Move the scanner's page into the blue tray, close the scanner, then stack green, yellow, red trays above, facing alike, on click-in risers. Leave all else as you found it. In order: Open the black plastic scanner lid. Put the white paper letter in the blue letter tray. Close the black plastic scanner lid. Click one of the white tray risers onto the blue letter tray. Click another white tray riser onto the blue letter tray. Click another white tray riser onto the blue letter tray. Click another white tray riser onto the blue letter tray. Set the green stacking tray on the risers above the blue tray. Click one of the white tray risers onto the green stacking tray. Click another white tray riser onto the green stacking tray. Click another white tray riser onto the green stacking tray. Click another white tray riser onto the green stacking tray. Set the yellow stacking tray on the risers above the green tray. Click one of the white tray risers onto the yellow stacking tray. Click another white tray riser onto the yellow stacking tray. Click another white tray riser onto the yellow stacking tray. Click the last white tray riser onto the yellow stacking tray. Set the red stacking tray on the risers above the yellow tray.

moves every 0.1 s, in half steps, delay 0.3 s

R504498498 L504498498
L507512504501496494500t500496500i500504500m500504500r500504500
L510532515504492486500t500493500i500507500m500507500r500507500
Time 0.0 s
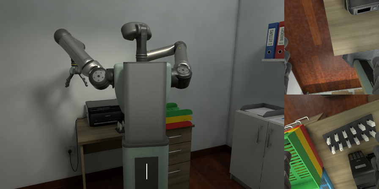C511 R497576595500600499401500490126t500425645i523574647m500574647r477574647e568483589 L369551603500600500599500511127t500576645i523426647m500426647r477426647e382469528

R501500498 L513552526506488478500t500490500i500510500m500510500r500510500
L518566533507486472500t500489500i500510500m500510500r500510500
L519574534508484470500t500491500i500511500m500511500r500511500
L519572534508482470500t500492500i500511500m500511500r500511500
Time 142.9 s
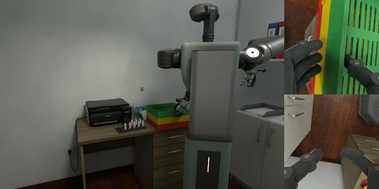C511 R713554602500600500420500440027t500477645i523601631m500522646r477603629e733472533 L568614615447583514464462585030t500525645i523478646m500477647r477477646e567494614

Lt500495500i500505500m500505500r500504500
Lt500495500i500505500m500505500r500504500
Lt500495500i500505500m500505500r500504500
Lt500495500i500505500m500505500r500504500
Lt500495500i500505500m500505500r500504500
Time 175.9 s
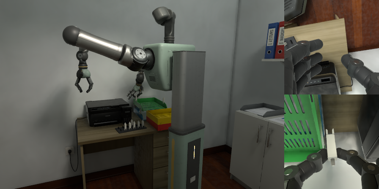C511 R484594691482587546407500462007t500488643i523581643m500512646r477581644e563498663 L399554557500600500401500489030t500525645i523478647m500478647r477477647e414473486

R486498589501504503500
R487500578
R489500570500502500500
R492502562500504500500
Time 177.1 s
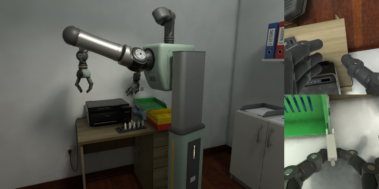C511 R476594732483587547406500467007t500488643i523578645m500512646r477579645e545506656 L399554557500600500401500489030t500525645i523478647m500478647r477477647e414473486

hold
R506498497
hold
hold
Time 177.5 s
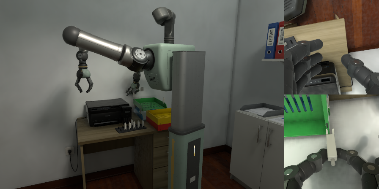C511 R476594732483587547406500467007t500488643i523578645m500512646r477579645e545507656 L399554557501600500401500489030t500525645i523478647m500478647r477477647e414473486

hold
R507510508498500503500
R509522517498500508500
R509526512498500508500
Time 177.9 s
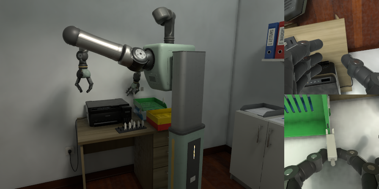C511 R476594732483587547406500467007t500488643i523578645m500512646r477579645e546506656 L399554557500600500401500489030t500525645i523478647m500478647r477477647e414473486

R508522507
R504518500
R502518497
R503520495
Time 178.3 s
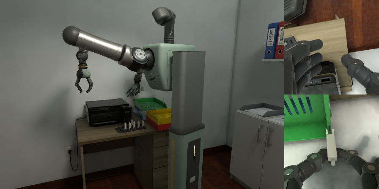C511 R477598735480587546406495467007t500488643i523578645m500512646r477579645e546510656 L399554557500600500401500489030t500525645i523478647m500478647r477477647e414473486

R505520496
R505518496
R507524492
R507526492t500529483r500499500
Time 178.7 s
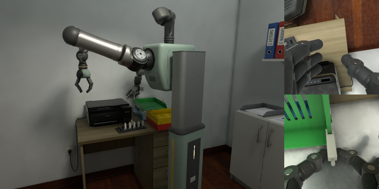C511 R477602735480587546406496467007t500488643i523578645m500512646r477579645e544513655 L399554557500600500401500489030t500525645i523478647m500478647r477477647e414473486

Rt500530482m500454465
hold
hold
R505518496t500523487m500462476
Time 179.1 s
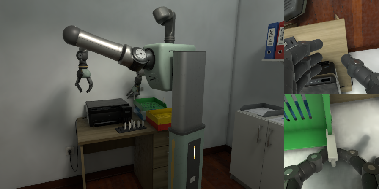C511 R477603735479586547406495467006t500488643i523578645m500512646r477578645e544515654 L399554557500600500401500489030t500525645i523478647m500478647r477477647e414473487

R505510496t500508496m500485494
R504504498t500499500m500499500
R505500499m500501500
R505498499
R504494498t500499500
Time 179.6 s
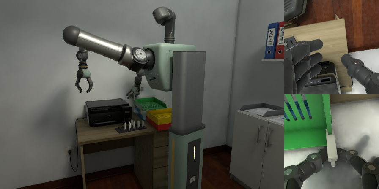C511 R477603735479586547406495467007t500488643i523578645m500512646r477578645e544515654 L399554557500600500401500489030t500525645i523478647m500478647r477477647e414473487

R505472496t500497500m500501500
R505450491500496500500t500492501i500508496m500507500r500508496
R510452462499484495500t500490501i500514492m500508500r500514492
R516474424497472489500t500492501i500519488m500506500r500514492
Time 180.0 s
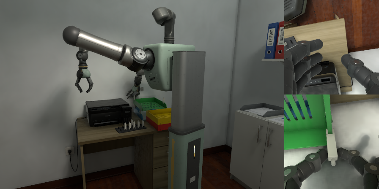C511 R477603735480587546406496467012t500485643i523578645m500515646r477578645e544514654 L399554557500600500401500489030t500525645i523478647m500478647r477477647e414473486

R518492402496462486500t500496501i500513491r500513491
R517502394495458485500i500511492r500510493
R517508392495456485500i500507495r500508494
R517510392495456485500r500505496
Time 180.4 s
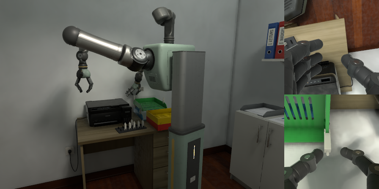C511 R478595727478588543410499457026t500478644i523590638m500521646r477589639e554505660 L399554557501600500401501489030t500525645i523478647m500478647r477477647e414473486

R516512389495456485500r500504497
R517508392495458485500i500501499
R517510392496456484500e498486499
R516510393495456485500i500502498r500501499e492486498
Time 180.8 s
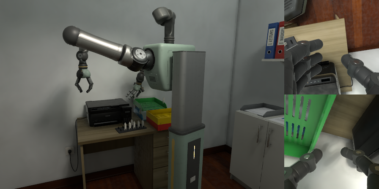C511 R481596703476591532429506430028t500476645i523602630m500522646r477599632e565499664 L399554557501600500401501489030t500525645i523478647m500478647r477477647e414473486

R514514392493458484500e484490495
R516520393493458484500e478496494
R516528393496458484500
R514534397496458486500
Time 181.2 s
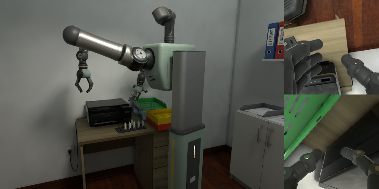C511 R484598680477595522456510411028t500476645i523601631m500522646r477602629e567496664 L399554557500600500401500489030t500525645i523478647m500478647r477477647e414473486

R514538397495460485500
R514538397495460485500
R514536400496460486500e447512481
R515540395495458485500
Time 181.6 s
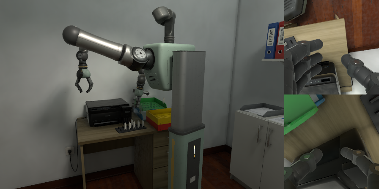C511 R487605654484598511491510401028t500476645i523601631m500522646r477603629e561496662 L399554557501600500401500489030t500525645i523478647m500478647r477477647e414473486

R514538397495458485500
R515538398496460486500
R512532412497466489500
R510526432496472491500
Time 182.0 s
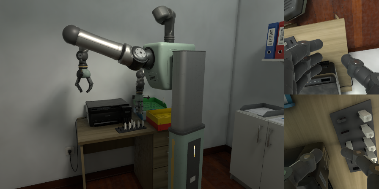C511 R489613634491599505519506402028t500476645i523601631m500522646r477603629e550499658 L399554557500600500401500489030t500525645i523478647m500478647r477477647e414472487

R506514462
R504502489498496499500
hold
hold
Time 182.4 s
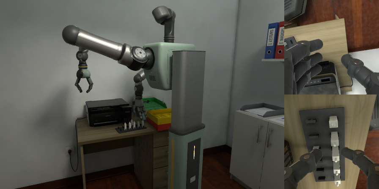C511 R492620615499600501544501410028t500476645i523601631m500522646r477603629e539505652 L399554557500600500401500489030t500525645i523478647m500478647r477477647e414472487

hold
hold
R500498500
hold
R502500501
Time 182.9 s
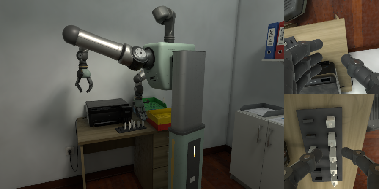C511 R492620614500600500546500411028t500476645i523601631m500522646r477603629e538505652 L399554557500600500401500489030t500525645i523478647m500478647r477477647e414472487

hold
hold
R503498499
R501508498
R501526498e487516490
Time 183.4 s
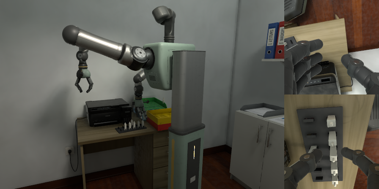C511 R492621614500600500546500411028t500476645i523601631m500522646r477603629e538505651 L399554557500600500401500489030t500525645i523478647m500478647r477477647e414472487

R501538498500502500500
R501538498
R504534498
R503530499
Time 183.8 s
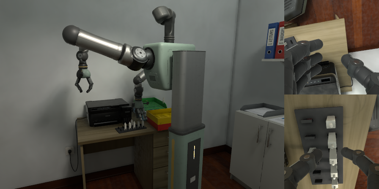C511 R491623614500600500546500411028t500476645i523601631m500522646r477603629e537507651 L399554557500600500401500489030t500525645i523478647m500478647r477477647e414472487

R502520501
hold
R503500499
hold
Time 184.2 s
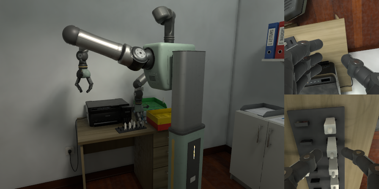C511 R491632614500600500545500411028t500476645i523601631m500522646r477603629e536512649 L399554557500600500401500489030t500525645i523478647m500478647r477477647e414472487

hold
Rt500503500i500502498m500497500
Rt500505500m500495500
hold
Rt500505500m500495500
Rt500505500m500495500
Rt500505500m500495500
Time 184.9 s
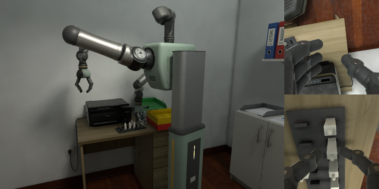C511 R491633614500600500545500411024t500478645i523600631m500520646r477603629e536513649 L399554557500600500401500489030t500525645i523478647m500478647r477477647e414472487

Rt500505500m500495500
Rt500505498m500491497r500499501
Rt500518491i500499500m500472485r500496504
Rt500529483i500497503m500457470r500494505
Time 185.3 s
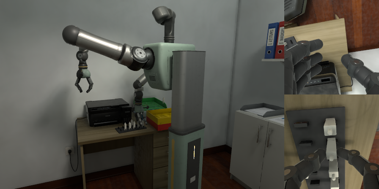C511 R491632614500600500545500411014t500483645i523600632m500515647r477603629e536513649 L399554557500600500401500489030t500525645i523478647m500478647r477477647e414472487

R503484499t500532480i500494504m500454464r500494505
R503458499i500495504m500454464r500494505
R504440521i500494504r500494505
R505438556500504500500i500493504r500493505
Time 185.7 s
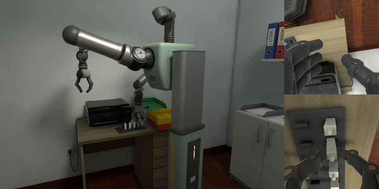C511 R491632614500600500545500411010t500486644i523597634m500513646r477600632e536513649 L399554557500600500401500489030t500525645i523478647m500478647r477477647e414472487

R506438585500506500500t500530482r500494504
R509444593500506500500i500494504e543448525
R507444599i500493504r500495503
R506444598500504500500
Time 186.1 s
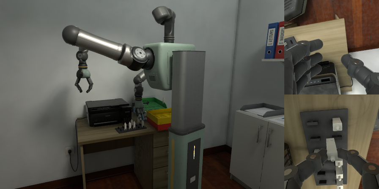C511 R491622619500600500544500410009t500487643i523590639m500513646r477593637e540505653 L399554557501600500401501489030t500525645i523478647m500478647r477477647e414472487

R505444595500506500500i500497501r500495503
R507442599500506500500i500498501
R508444597501506498500i500497501r500497501
R507446599503506499500
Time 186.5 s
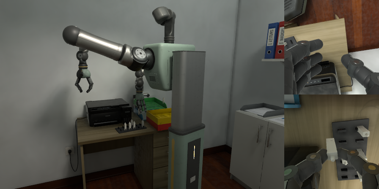C511 R492610640500600500541500409009t500487643i523582643m500513646r477587641e550495658 L399554557500600500401500489030t500525645i523478647m500478647r477477647e414473487

R507452596502506501500r500498501
R505462591500506500500r500496502e504482498
R506472582500504500500e491490495
R504482569500502500500e489500496
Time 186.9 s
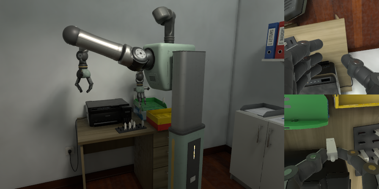C511 R493598661500600500536500407009t500487643i523579645m500513646r477582643e557488660 L399554557500600500401500489030t500525645i523478647m500478647r477477647e414473486

R505490547502502501500e490502497
R505496519502502501500
hold
R503498499
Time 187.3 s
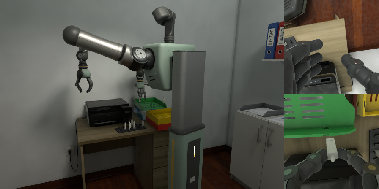C511 R494592679500600499533499406009t500487643i523578645m500513646r477579645e558485660 L399554557500600500401500489030t500525645i523478647m500478647r477477647e414473486

hold
R501506498498500499500
R499520497492500498500
R499530497489502496500e476538498
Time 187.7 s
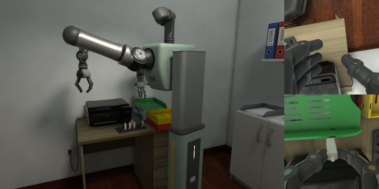C511 R494591682500600500533500405009t500487643i523578645m500513646r477579645e558485660 L399554557500600500401500489030t500525645i523478647m500478647r477477647e414473486

R499530497490502497500e478544499
R501526498
R504522498
R505520499
